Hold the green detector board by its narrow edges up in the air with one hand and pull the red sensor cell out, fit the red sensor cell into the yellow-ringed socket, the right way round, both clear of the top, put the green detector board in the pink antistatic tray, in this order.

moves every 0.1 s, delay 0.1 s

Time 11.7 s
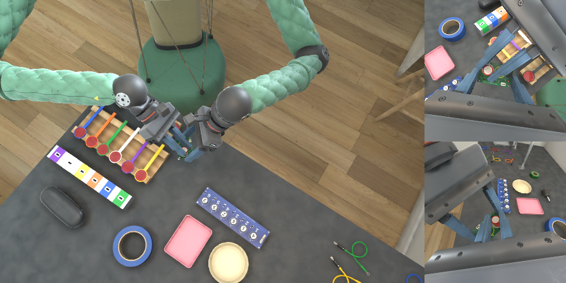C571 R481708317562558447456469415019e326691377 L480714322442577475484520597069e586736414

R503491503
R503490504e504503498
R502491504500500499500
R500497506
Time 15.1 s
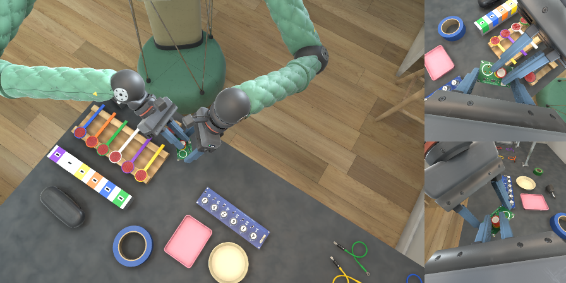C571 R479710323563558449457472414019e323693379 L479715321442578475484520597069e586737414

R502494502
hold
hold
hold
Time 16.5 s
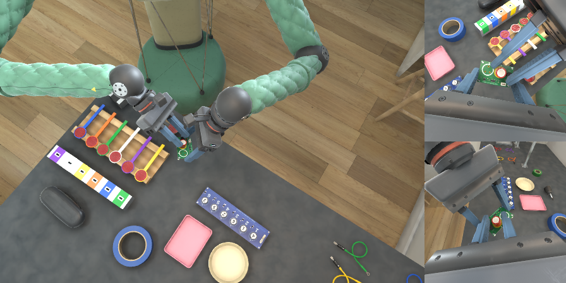C571 R479706325563559449456472415027e323691378 L480714321442577475484520597069e586736414

R480474521
R472480523
R470487523500499500512 L500500495
R471491520 L500503484501501499500
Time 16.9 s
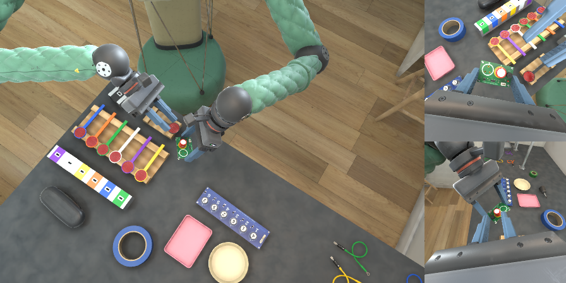C571 R469697334563559448456471415027e315685383 L480714321442577475484520597069e586736414

R477494516500500500520 L500505472502502497500
R482493513 L501507461503503496500e478488476
R489494510 L502507454503503495500e474484472
R495496505 L502506451504504495500e472478468
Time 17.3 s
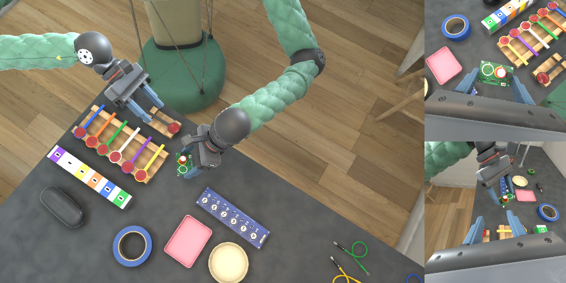C571 R460694340563558448457471415050e305683391 L480717308444580480489516598069e581733407

L503505449504504494500e470473466
L503506448504504493500e466470465
R502498502 L503506449504504493500e463468465
L503507451504504493500e460466466
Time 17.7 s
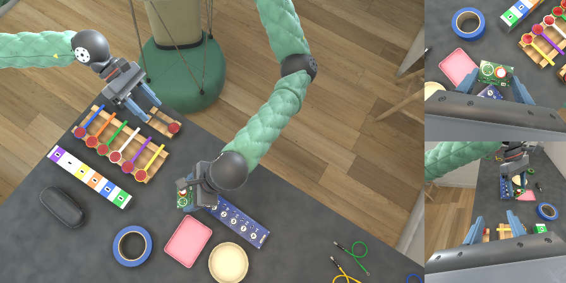C571 R459694340563559449457471415050e303682392 L481721286450586489496510599069e569722394

L503509454504504493500
L502511459504504494500
L502513466503503494500
L502515474502503495500
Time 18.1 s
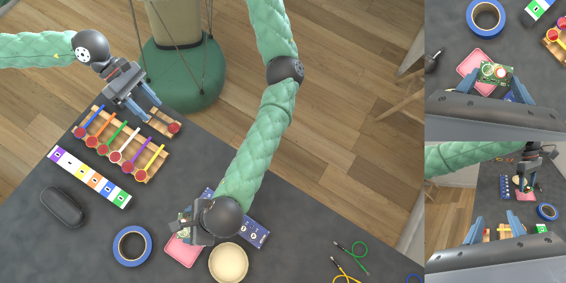C571 R459694340563559449457471415050e303682392 L481726266457590499503502600069e554708382

L503516483501502497500
L502516491
L501513497
L501505500
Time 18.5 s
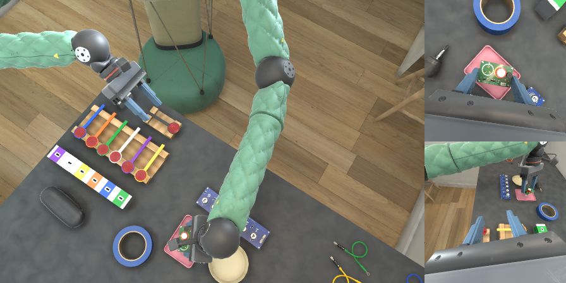C571 R459694340563559449457471415050e304682391 L482733259461592502506501600069e545702377

L501499501500500499500
L501498501
hold
R501498501
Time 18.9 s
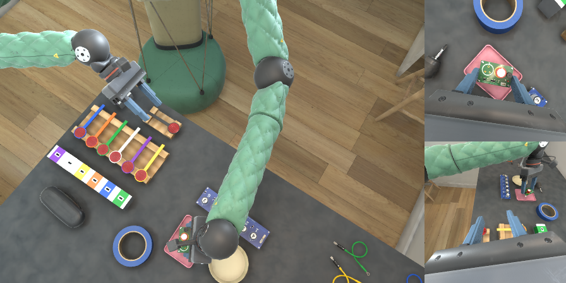C571 R459694340563559449457471415050e303682392 L482734259462592502506501600069e545702377

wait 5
L501498502
hold
hold
L501498502
hold
L501499501
L501505501500500501500
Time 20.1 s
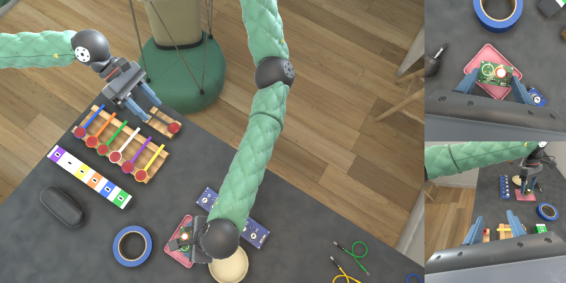C571 R459694340563559449457471415050e303682392 L482734259462592502506501600069e545702377

L501510501
L502512501
L502510501
L501508501
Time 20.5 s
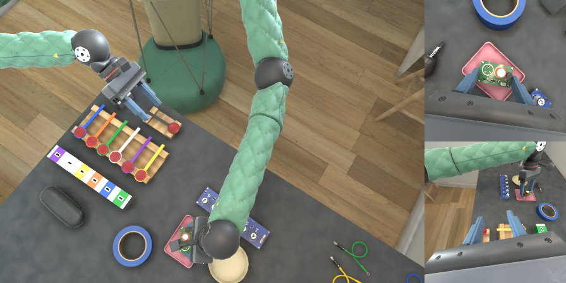C571 R459694340563559449457471415050e303682392 L482738259461592502506500600069e545704378

L501505501
hold
L501499501
hold
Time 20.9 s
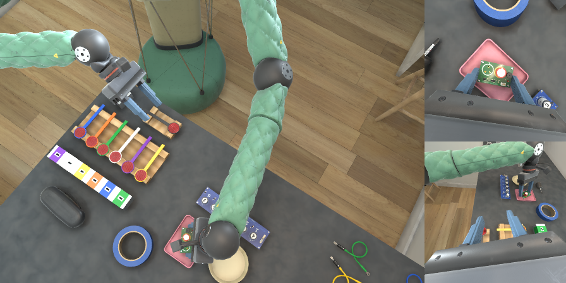C571 R459694340563559449457471415050e303682392 L483741259461592502506500600069e545705378

hold
R501499501 L500498501500499500511
L501497501
L501491502
L502483502
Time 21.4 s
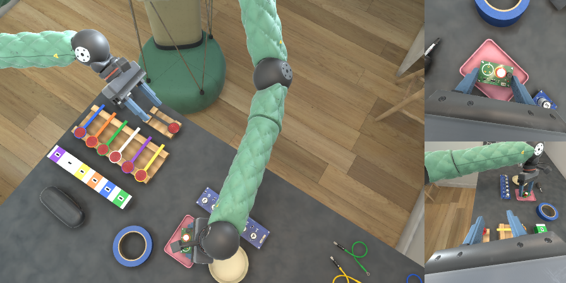C571 R459694340563559449457471414050e303682392 L483741259461592502505500600079e544705378

L504474501e490489494
L506469501
L507468502
L508468501
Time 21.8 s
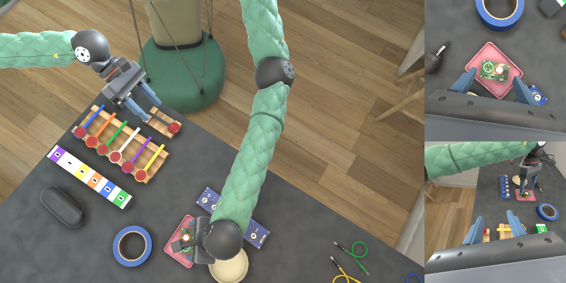C571 R459694340563559449457471414050e303682392 L484732259461592502505500600080e545702377

L508471501
L507473501
L505478501
L504482501
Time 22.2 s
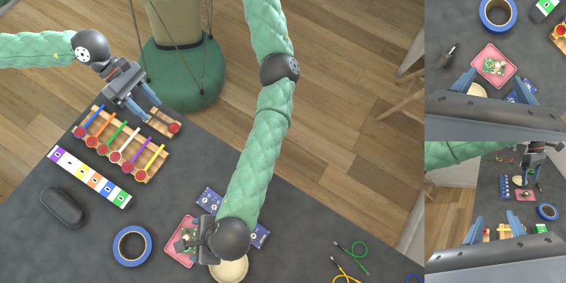C571 R459694340563559449457471415050e303682392 L487720259461592502505500600080e548696376

L503490502
hold
hold
hold
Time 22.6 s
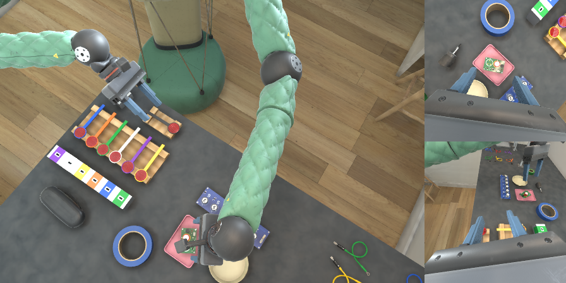C571 R459694340563559449457471415050e303682392 L488716259461592502505500600080e548694376

hold
hold
hold
hold
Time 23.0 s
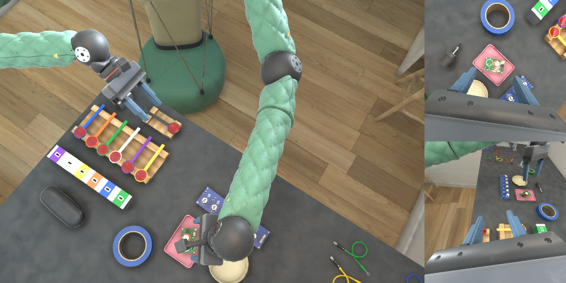C571 R459694340563559449457471414050e303682392 L488716259461592502505500600080e548694376

hold
hold
hold
hold
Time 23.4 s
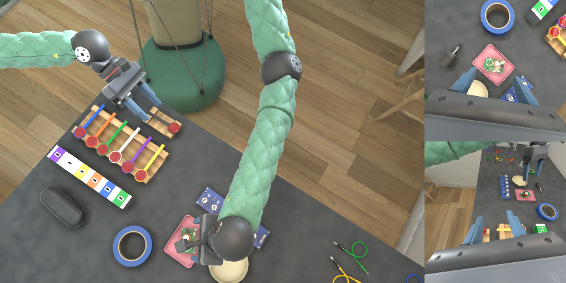C571 R459694340563559449457471414050e303682392 L488716259461592502505500600080e548694376

done
